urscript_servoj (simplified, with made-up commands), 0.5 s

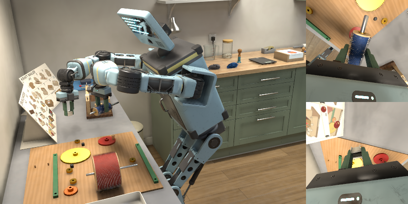R joints 122 21 -101 68 -77 78 111, 625 -116 981, 6 13 -99, -90 -41 -11, 26. L joints 130 15 -97 96 -75 86 112, 456 11 1027, -1 0 -100, 53 -85 0, 49. Torso joints 430. Base. Camera 659 1494 1620, -29 -89 -36, -95 32 -4
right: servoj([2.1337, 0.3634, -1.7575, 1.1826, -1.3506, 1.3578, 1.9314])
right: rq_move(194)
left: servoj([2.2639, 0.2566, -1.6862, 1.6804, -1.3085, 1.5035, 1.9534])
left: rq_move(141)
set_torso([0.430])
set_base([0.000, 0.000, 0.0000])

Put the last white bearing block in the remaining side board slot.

right: servoj([2.1346, 0.3569, -1.7579, 1.1806, -1.3510, 1.3596, 1.9355])
right: rq_move(254)
left: servoj([2.2651, 0.2661, -1.6851, 1.6895, -1.3086, 1.5022, 1.9531])
left: rq_move(163)
set_base([-0.006, -0.059, -0.1731])
